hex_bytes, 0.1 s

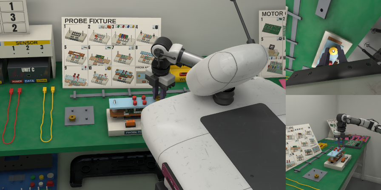R 96 1096 1463, 1 100 0, 72 0 -70, 25. Camera 1205, 2 60 80, 100 -3 0

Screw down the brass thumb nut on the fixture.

800800800800800800A64
